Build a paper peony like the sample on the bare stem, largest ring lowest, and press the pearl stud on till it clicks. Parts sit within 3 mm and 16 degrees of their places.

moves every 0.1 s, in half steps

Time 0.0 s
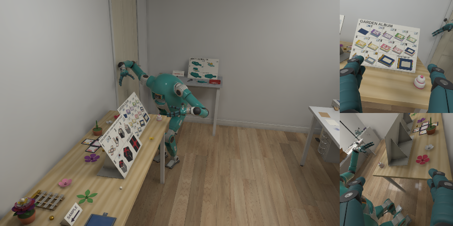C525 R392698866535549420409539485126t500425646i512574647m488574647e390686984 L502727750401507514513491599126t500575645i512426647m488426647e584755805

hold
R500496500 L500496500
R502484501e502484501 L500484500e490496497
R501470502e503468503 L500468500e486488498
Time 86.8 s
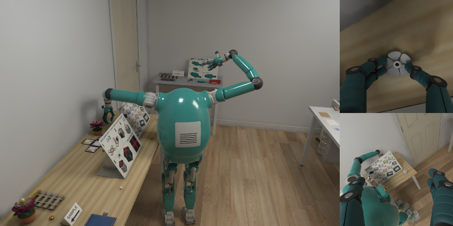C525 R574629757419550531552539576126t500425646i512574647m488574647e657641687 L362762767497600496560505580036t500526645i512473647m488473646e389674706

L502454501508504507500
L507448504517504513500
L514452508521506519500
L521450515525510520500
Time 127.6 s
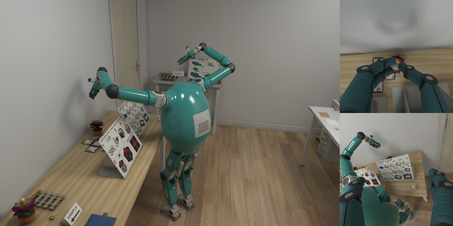C525 R522629799416550478500539592126t500425646i512574647m488574647e630641790 L351682714457589513529500596006t500512646i512490646m488488646e409645642

L499526502498500493500
L500556500495500488500
L498582499494500486500
L498596499496500484500
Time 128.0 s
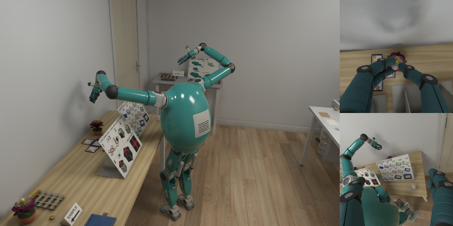C525 R522629800416550478500539592126t500425646i512574647m488574647e630641790 L351693715464593510530501596006t500512646i512490646m488488646e407647643

L498602499496500484500
L500600500495500484500
L499588502492500477500
L498570501492498470500
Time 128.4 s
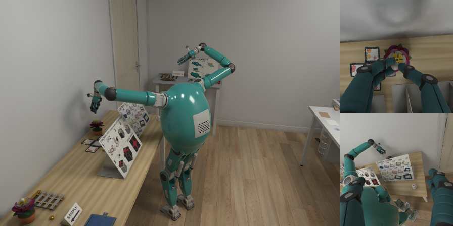C525 R522629800416550479500539592126t500425646i512574647m488574647e630641790 L351715714478597506530501596006t500512646i512490646m488488646e404652648

L498552501492500470500e480518546
L498542501493500475500e485512543
L498534501495500482500e487514536
L498528499495500488500
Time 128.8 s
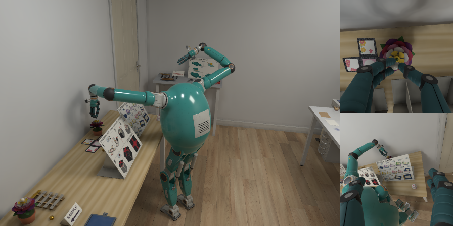C525 R522629800416549479500539592126t500425646i512574647m488574647e630641790 L350725715497600501529500596006t500512646i512490646m488488646e400656658

L500518500
L500504500
L500500500500500500500
hold
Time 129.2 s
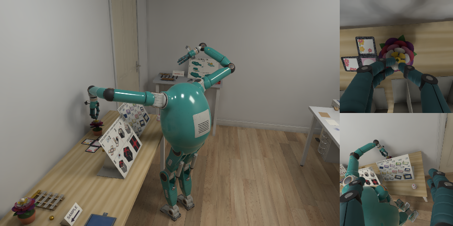C525 R522629800416550478500539592126t500425646i512574647m488574647e630641790 L350727715500600500529500596006t500512646i512490646m488488646e399657659

L500500500
Lt500491496m500507497
L499504502
L498506506
L498508506499500498500
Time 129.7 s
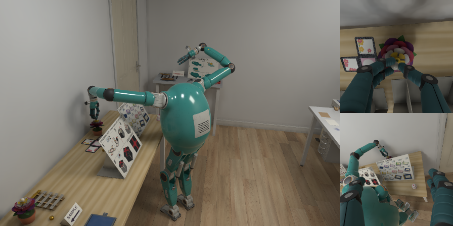C525 R522629800416550478500539592126t500425646i512574647m488574647e630641790 L350728715500600500529500596006t500512645i512490646m488488646e399657660

L501510504
L501510502
L500510500
L500510500
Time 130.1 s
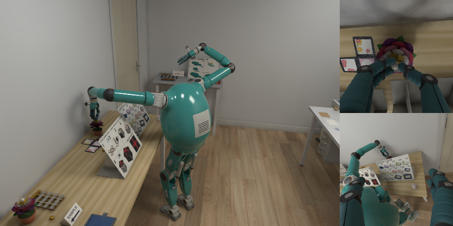C525 R522629800416550478500539592126t500425646i512574647m488574647e630641790 L350730716501600499529500596006t500512645i512490646m488488646e399658661

L500512500
L500512500
L500500500
hold
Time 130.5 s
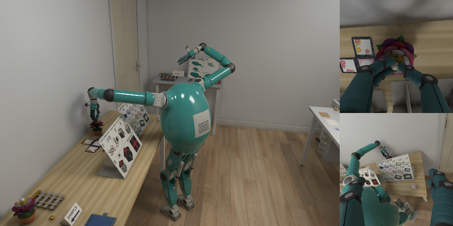C525 R522629800416549478500539592126t500425646i512574647m488574647e630641790 L350731716501600499529500596005t500512645i512490646m488488646e398659661

hold
hold
hold
hold
hold
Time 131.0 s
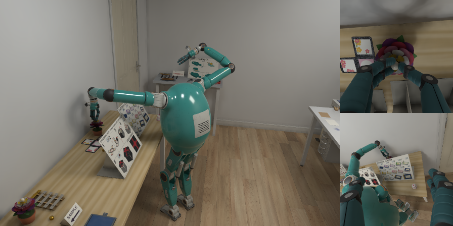C525 R522629800416550478500539592126t500425646i512574647m488574647e630641790 L350731716501600499529500596005t500512645i512490646m488488646e398659661

Lt500485493i500510496m500513495
Lt500478489i500515493m500519492
Lt500478488i500516493
L500502500m500519492
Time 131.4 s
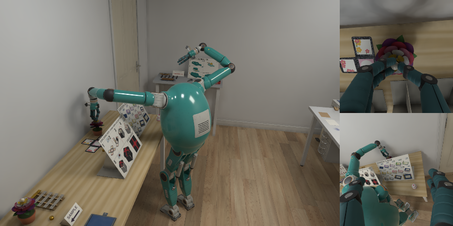C525 R522629800416550478500539592126t500425646i512574647m488574647e630641790 L350731716501600499529500596003t500511645i512492646m488488646e399659661

L499504498
L501508498i500514493
L501510498
L499512498
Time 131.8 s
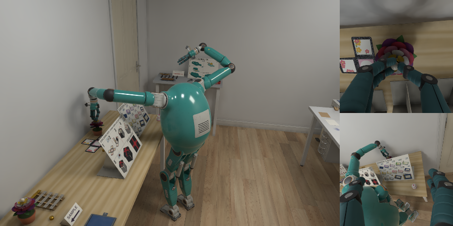C525 R522629800416549478500539592126t500425646i512574647m488574647e630641790 L350732716500600500529500596003t500510645i512492645m488488646e399659661

L499514498
L501514498
L501516498
L501518498
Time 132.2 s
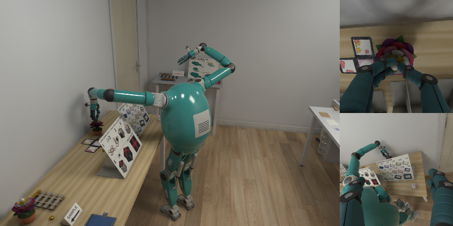C525 R522629800416549478500539592126t500425646i512574647m488574647e630641790 L350732716500600500529500596003t500510645i512492645m488488646e398659661

L501520498
L499522498
L499524498
R496500501 L498502499500500500500
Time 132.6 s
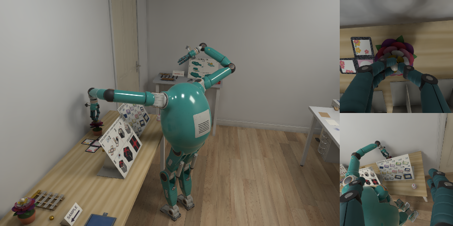C525 R522629800416549478500539592126t500425646i512574647m488574647e630641790 L350732716500600500529500596003t500511644i512492645m488488646e398660661

hold
L498504499
hold
hold
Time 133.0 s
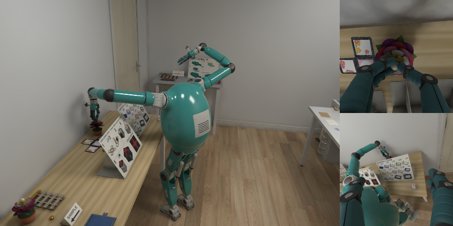C525 R522629800416549478500539592126t500425646i512574647m488574647e630641790 L350732716500600500529500596003t500510644i512492645m488488647e398659661

hold
L501504498t500487494i500509496m500512495
Lt500498499i500502499m500502499
L501502498t500501500i500499500m500499500
Lt500502500i500498500m500498500
L500500500t500503500i500497500m500496500
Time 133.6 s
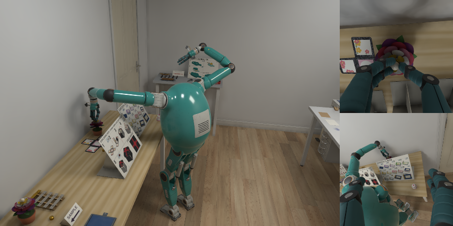C525 R522629800416550478500539592126t500425646i512574647m488574647e630641790 L350732716500600500529500596008t500513645i512490645m488486647e399659661

Lt500506500i500493500m500494500
L500498500t500516500i500481501m500484500
L502494501t500521500i500474501m500481500
L502476501501500504500t500516500i500481501m500485500
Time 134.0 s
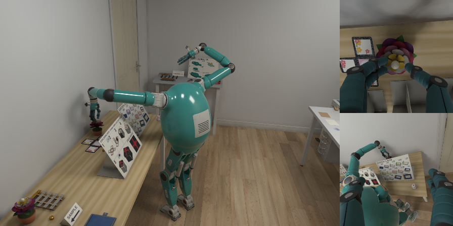C525 R522629800416550478500539592126t500425646i512574647m488574647e630641790 L350731716500600500529500596042t500530645i512471646m488471647e399659661

L504458499502500509500i500490500
L511456497504500514500
L523464494506500521500
L543466490509500526500
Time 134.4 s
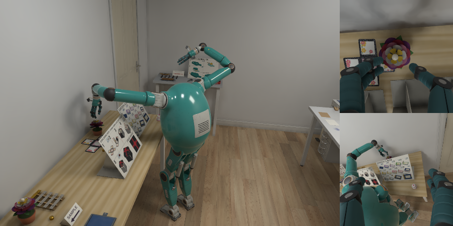C525 R522629800416549478500539592126t500425646i512574647m488574647e630641790 L354721715486599504529500596052t500535645i512465646m488466647e402654653

L561466485510500528500
L565470480508500528500
L560474481508500523500
L547482483505500516500
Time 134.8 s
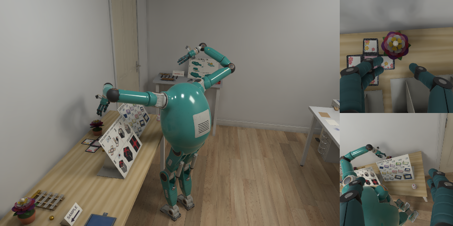C525 R522629800416549478499539592126t500425646i512574647m488574647e630641790 L367714711467594510529500596052t500535645i512465646m488466647e410650637

L529488486503500511500
L515494492
hold
hold
